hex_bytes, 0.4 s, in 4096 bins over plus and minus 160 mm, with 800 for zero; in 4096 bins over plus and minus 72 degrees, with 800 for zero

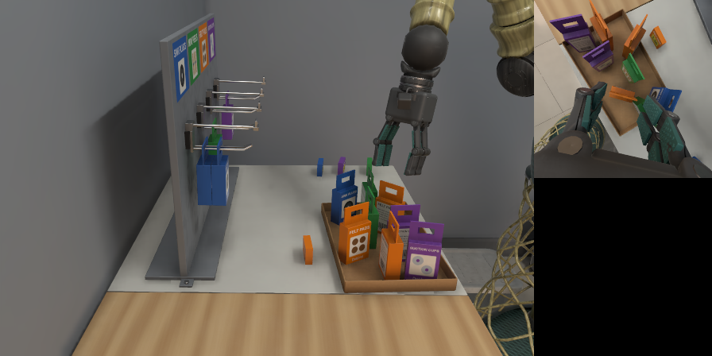R 264 359 937, -18 97 -18, -70 0 71, 62. Camera 522, 0 38 92, 100 1 0

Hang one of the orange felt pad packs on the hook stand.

77B81399380280C7FA729
